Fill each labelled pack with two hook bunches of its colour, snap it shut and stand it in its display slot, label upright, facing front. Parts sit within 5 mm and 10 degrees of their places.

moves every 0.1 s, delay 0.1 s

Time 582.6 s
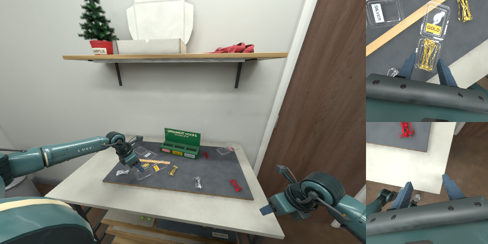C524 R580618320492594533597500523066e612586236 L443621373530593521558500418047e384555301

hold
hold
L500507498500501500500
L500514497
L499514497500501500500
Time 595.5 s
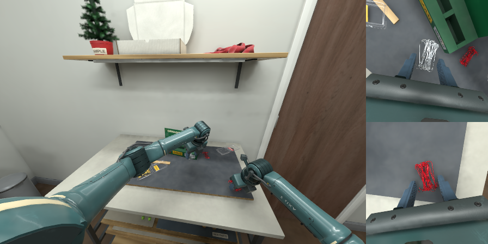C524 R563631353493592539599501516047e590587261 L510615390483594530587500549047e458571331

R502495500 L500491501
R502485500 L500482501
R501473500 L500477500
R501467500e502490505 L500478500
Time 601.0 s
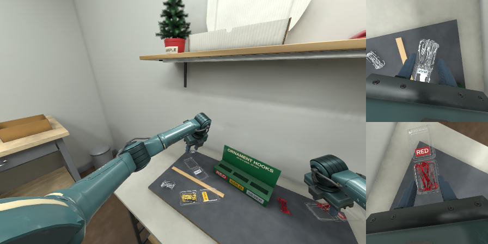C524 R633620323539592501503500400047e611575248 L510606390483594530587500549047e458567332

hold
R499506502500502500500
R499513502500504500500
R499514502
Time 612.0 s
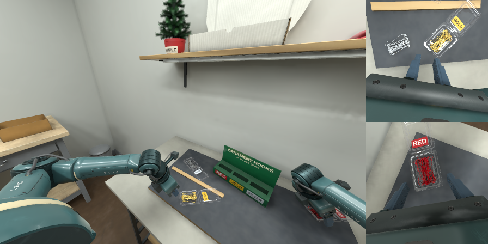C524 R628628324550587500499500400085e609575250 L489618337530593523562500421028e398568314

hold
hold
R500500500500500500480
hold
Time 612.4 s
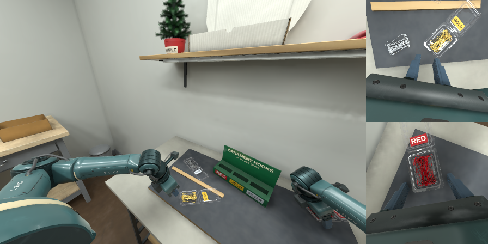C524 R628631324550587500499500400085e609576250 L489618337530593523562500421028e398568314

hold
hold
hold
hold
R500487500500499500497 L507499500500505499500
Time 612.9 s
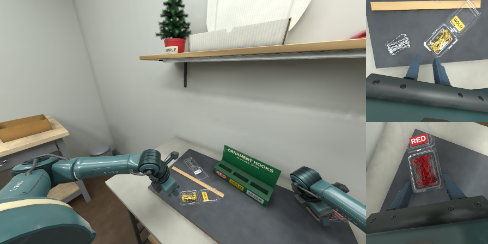C524 R628631324550587500499500400067e609576250 L489618337530593523562500421028e398568314

R499473500499498500500 L517498499500510497500
R496461498499492501500 L528497498500516495500
R492454495498485501500 L538497497500521493500
R488446492498477502500 L547497496500527491500
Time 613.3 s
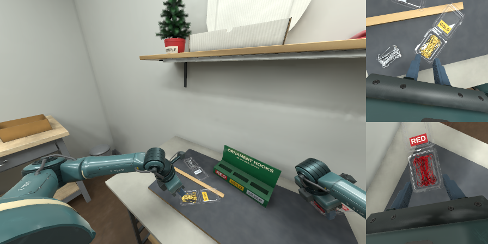C524 R626615323549587505512499401067e614570247 L500617336540590515542496409028e404571317

R484442490497470502500 L553499495500531489500
R481442490497465502500 L555503494500533488500
R479445492497463502500 L555506494501533488500
R476453494498462502500 L554508494501533489500
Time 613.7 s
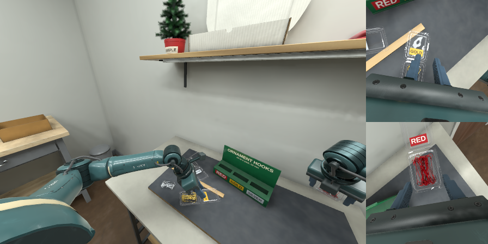C524 R620593319541588523553497415067e620562239 L521617334555583494500492400028e415576321

R474464497499461502500 L553511493501532489500
R472478500501460502500 L547514494500529490500
R470487503503460502500 L540514495500526491500
R469496503504460502500 L530511496501520493500
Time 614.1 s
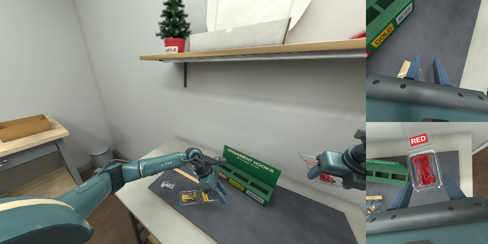C524 R606578318517588544594499467067e625556230 L545623331558573464451497413028e443585325

R470503501503460502500 L520508497501513495500
R472516496503460502500 L510505498501506497500
R475530490502461501500
R478544484501462500500 L499501501500500500500
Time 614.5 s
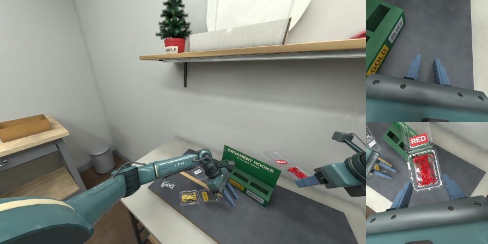C524 R594585316486586549596501526067e626561223 L551625330557570458440500420028e450586325

R482554480501464500500 L499500501
R487560477500467500500
R490559478499471499500
R492549481499477499500
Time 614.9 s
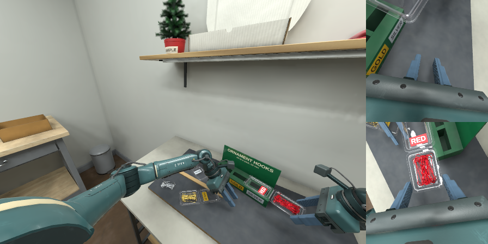C524 R587609308465586536572500569067e625569216 L551625330557570458440500420028e450586325

R494537486500483499500
R497519492500491500500
R499506497500497500500
hold
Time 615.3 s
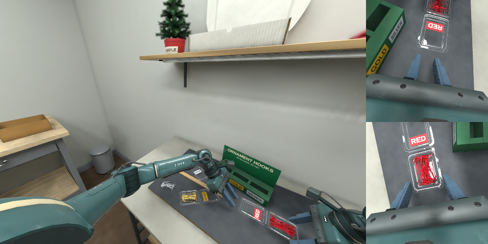C524 R586620304460586530560500580067e624572214 L550625330557570458440500420028e450586325

hold
L502509496
L505517491
L512514487
L518506486
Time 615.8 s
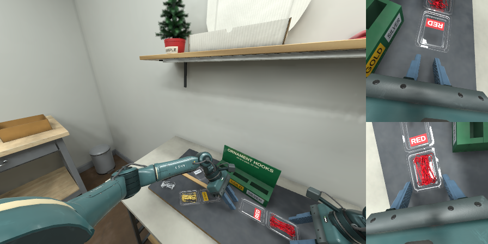C524 R586619304460587530560500580067e624572214 L552630328557570458440500420028e452588323

R500504500 L516499488
R500509500 L510494492
R500514500 L505489496
R500517500 L504485497
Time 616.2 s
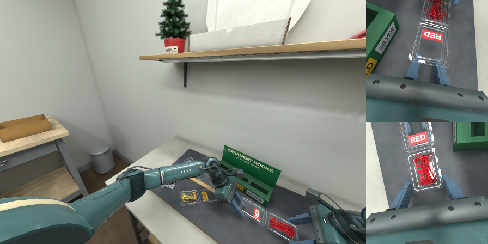C524 R586622304460587530560500580067e624573214 L558629323557570458440500420028e455588323

R500518500 L505481497
R500516500 L507479495
R500511500 L512478492
R500507499 L516478488
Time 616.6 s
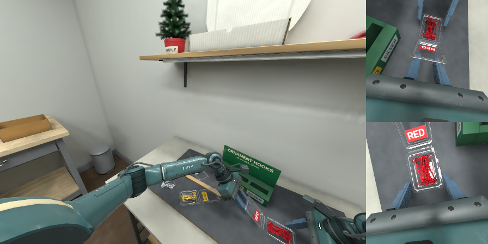C524 R586629304460587530560500580067e623575214 L560622322557570458440500420028e456586324

R500504499 L520481485
L523485483
L526490482
L527496481
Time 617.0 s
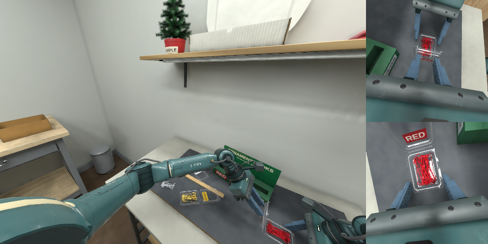C524 R586630304460586531560500580067e623576214 L568613316557570458440500420028e464582325

L525502482
R500503499500499499515 L523506483
L518509487
R500499500500500500500 L513510490
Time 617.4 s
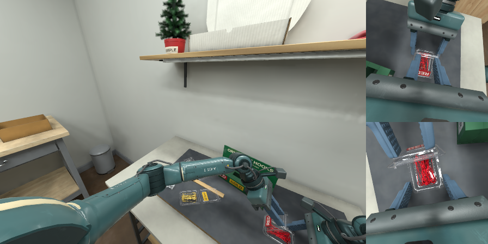C524 R586631304460587530560500580073e623576214 L579614307557570458440500420028e474582322

R502494499 L509510493
R506488497 L508511494
R510480494 L507512495
R512474491 L506513496
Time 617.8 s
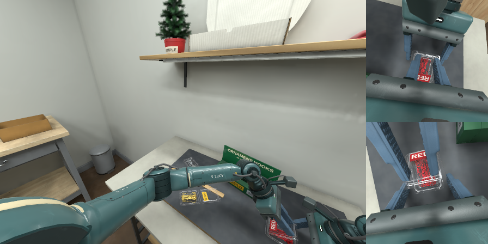C524 R588627303460587530560500580082e624573212 L584619304557570458440500420028e479584319

R513471490 L505514497
R513472491 L504514497
R511478493 L502512498
R507486495 L501509499
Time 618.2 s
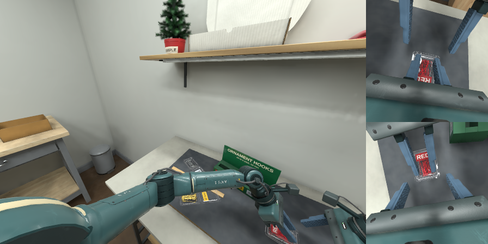C524 R593616299460587530560499580082e625569208 L586624302557570458440500420028e481585317

R503493498 L501506500
R501498500 L500505500
L500505500
L500507500
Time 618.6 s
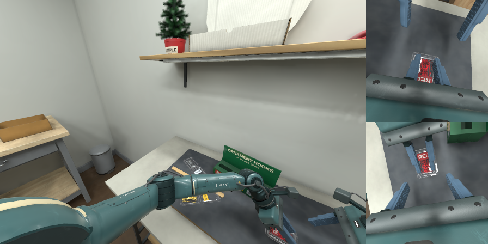C524 R594612298460587530560499580082e626567207 L587626302558570458440501420028e481587316

hold
hold
hold
hold
L495499504
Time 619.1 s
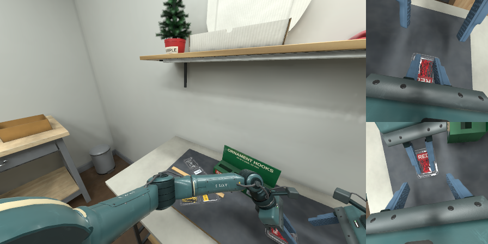C524 R594612298460587530560500580082e626567207 L587626302558569457440501420028e481587316

L489492508501500502540
L481488515500500501540
L473489520500500500540
L473496520500500500540
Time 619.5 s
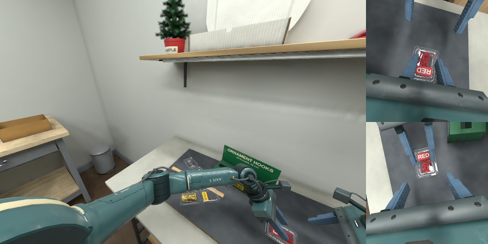C524 R594612298460587530560500580082e626567207 L581623307557571458440500420043e477586319

L480502514500500500538
L490503507
L497501503
L500500500
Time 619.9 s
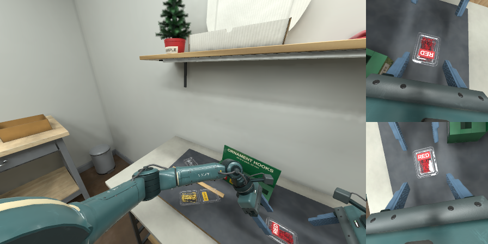C524 R594612298460587530560500580082e626567207 L574623312557570458441500420079e468586322

hold
hold
L500500500
L502504499
L506512496
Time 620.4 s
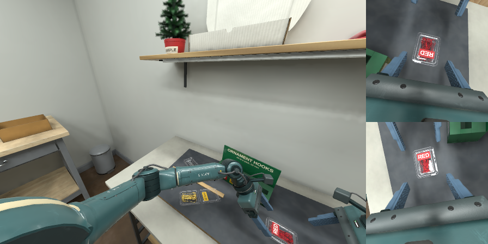C524 R594612298460587530560500580082e626567207 L574623312557571458441500420085e468586322

L508518494
L507520496
L504515498
L501507499
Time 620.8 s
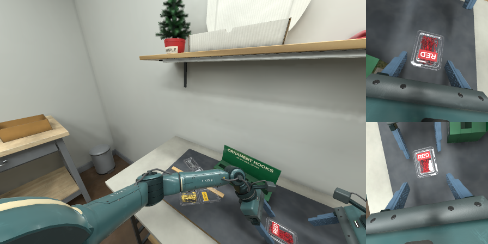C524 R594612298460587530560500580082e626567207 L577631310557571458440500420085e471588319

hold
L500500500500501500480
L500500500
L501499500500500500500
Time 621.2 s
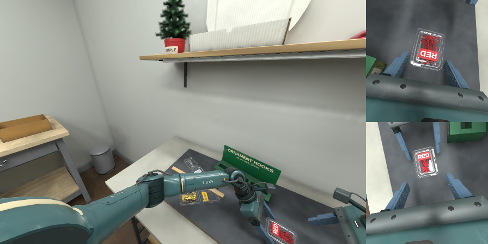C524 R594612298460587530560500580082e626567207 L577632310557571457440500420075e472589318

hold
L500500500
hold
L500500500500500500497
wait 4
L500489500
L499477501501501500500
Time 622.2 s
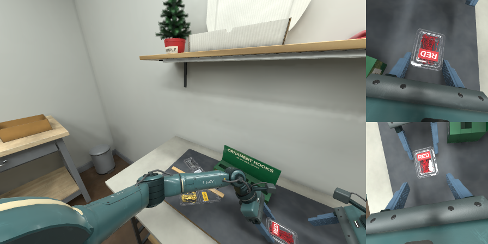C524 R594612298460587530560500580082e626567207 L577631310557571458440500420068e472589318

L497468508506504500500
L494464516512509500500
L490464526519514500500
L487464533525519501500
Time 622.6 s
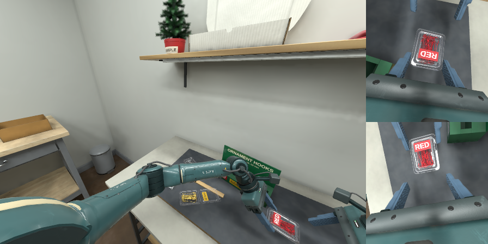C524 R594612298460587530560500580082e626567207 L575619313554574461435507425068e472581323

L485466538529521501500
L485470539530522500500
L486476539529522500500
L487481540529522501500
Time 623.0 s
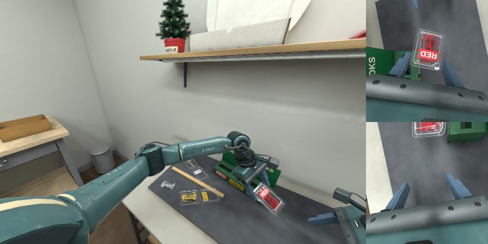C524 R594612298460587530560500580082e626567207 L569603331544588483414535462068e471563330

L487486541530522501500
L487489541530522500500
L487493540529521500500
L487497541530522501500
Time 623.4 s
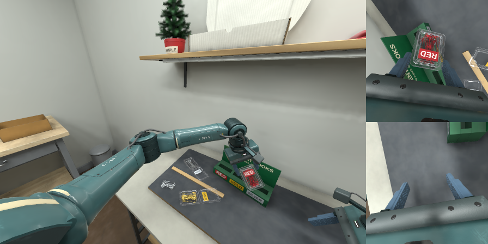C524 R594612298460587530560500580082e626567207 L564597347542591506409542504068e467557332

L488502541530522501500
L489506540530522500500
L490509537528520500500
L491511532525518501500
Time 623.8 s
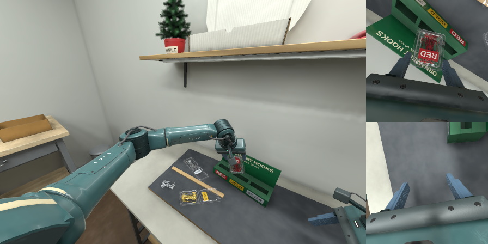C524 R594612298460587530560500580082e626567207 L558598367549580534420526555068e456557334

L493509524519514501500
L495506517513509500500
L497503509507505500500
L499501503502501500500
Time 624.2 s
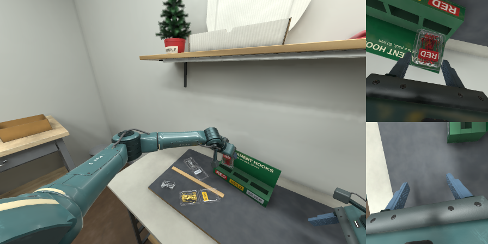C524 R594612298460587530560500580082e626567207 L556602376556571543432510573068e452559334

L500500500
hold
L500501499
L500503499499500500500
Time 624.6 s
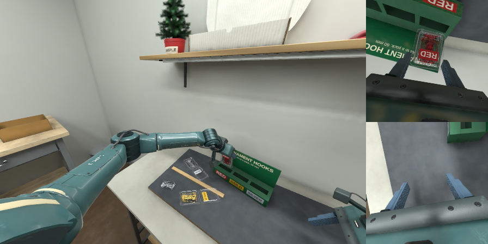C524 R594612298460587530560500580082e626567207 L555602376556570544433508573068e452559334

L499504498
L499505497499500501500
L499505497
L499505498
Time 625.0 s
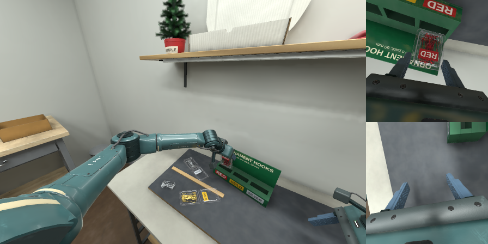C524 R594612298460587530560500580082e626567207 L555604375556571543433509573068e452559334

L499506500
L500506500
L500504501
L499502501500500501500
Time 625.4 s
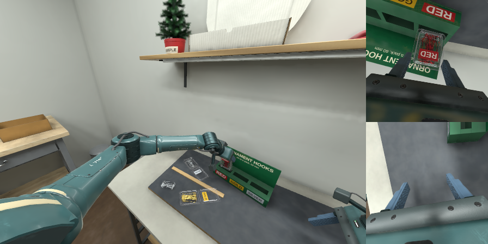C524 R594612298460587530560500580082e626567207 L555606375556571543433509573068e452561334

L500503500501500502500
L501503499503500502500
L502504498503500503500
L502504498503500503500
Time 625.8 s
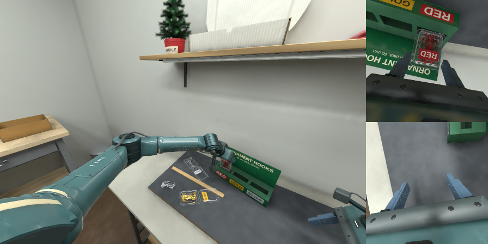C524 R594612298460587530560500580082e626567207 L555608375554572544432505574068e452561334

L502504498503500503500
L501505498502500502500
L500505499
L500506500
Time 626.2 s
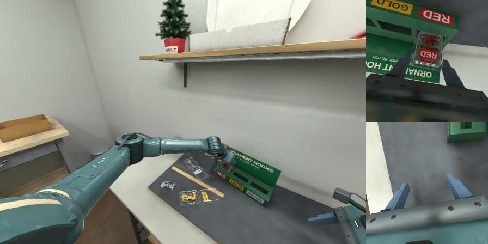C524 R594612298460587530560500580082e626567207 L556610374551572547432500574068e455561334

L500506500
L500506500
L500506500
L500506500
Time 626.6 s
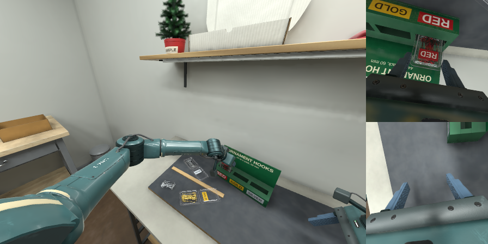C524 R594612298460587530560500580082e626567207 L556612374551572547432500574068e455562334

L500505500
L500505500
L500505500500500500505
L500504500
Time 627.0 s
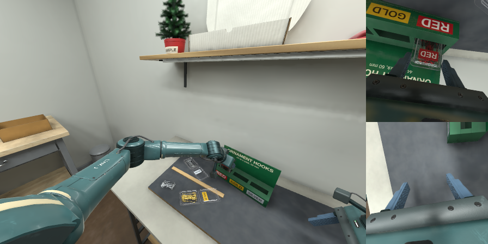C524 R594612298460587530560500580082e626567207 L556615374551572547432500574068e455563333

hold
L499501500
hold
hold
L499499499
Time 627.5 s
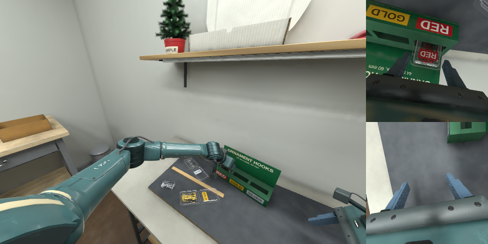C524 R594612298460587530560500580082e626567207 L555615374551572547432500574073e455564333

L495492494
L489484490500499500512
L482477485498497499500
L478477483496494498500
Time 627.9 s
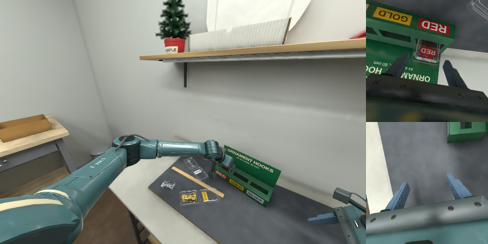C524 R594612298460587530560500580082e626567207 L551609370550572547431501572085e449561334

L477485484490487495500
L477496486484479493500
L476501487481474492500
L475502487480472491500
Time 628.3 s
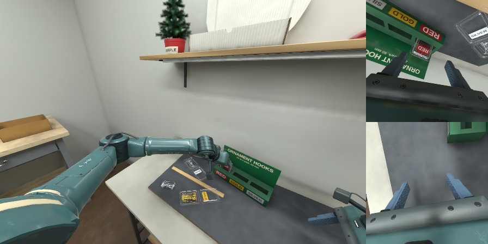C524 R594612298460587530560500580082e626567207 L542606364545577545417518553085e443561334

L474503486479471490500
L474504485479471490500
L474505485479471490500
L475506485479471490500
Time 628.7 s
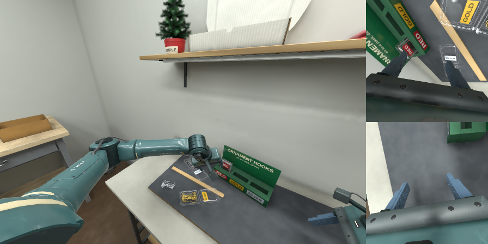C524 R594612298460587530560500580082e626567207 L530607358538584538409540504085e435564332

L474508485478471490500
L474509485478470491500
L475509485479470491500
L476509485479471490500
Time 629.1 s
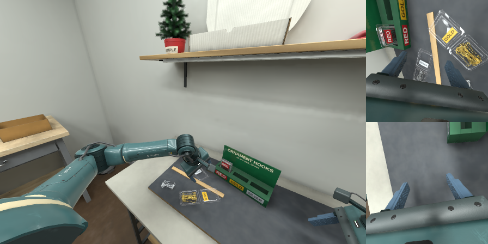C524 R594612298460587530560500580082e626567207 L519610352536589526425545451085e426568329

L476510485479471490500
L475511485479471490500
L476512486479471490500
L477513486479472491500
